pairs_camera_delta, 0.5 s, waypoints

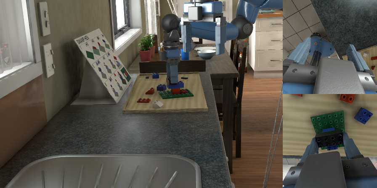R 126 -64 1617, 5 97 26, -14 -25 96, 62. L 167 -123 1069, 6 96 26, -75 -13 65, 94. Base. Camera 1342, -6 -96 -26

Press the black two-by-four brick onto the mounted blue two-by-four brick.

R: position x=+1 y=+3 z=+1 rotation rx=+0.0 ry=+0.0 rz=-0.1 grip=-10 | L: position x=-1 y=+0 z=+0 | base forward=+0 left=+0 turn_left=+0.0
